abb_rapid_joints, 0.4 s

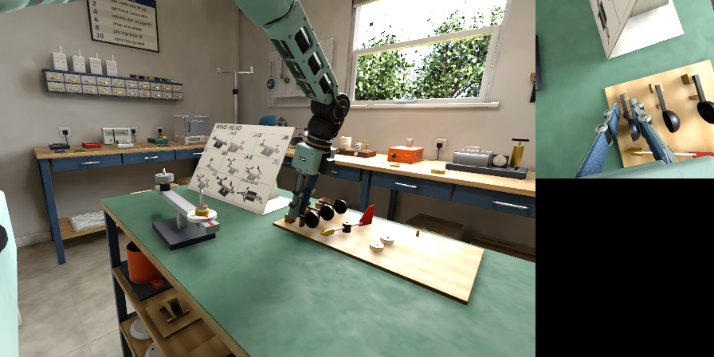R joints -13 59 -8 69 27 55 80, 642 158 53, -2 26 -97, 100 3 -1, 24. Torso joints 456. Base. Camera 122 -257 294, 68 70 -23, 72 -69 2
MoveAbsJ [-12.6,58.9,-8.4,68.9,27.4,54.7,80.2], vmax, fine, tool0;
g_MoveTo 24.1;
Set_torso [456.2];
Set_base [0.0,0.0,0.0];

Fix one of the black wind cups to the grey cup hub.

MoveAbsJ [-13.0,58.7,-8.6,69.3,27.2,54.1,80.4], vmax, fine, tool0;
g_MoveTo 0.1;
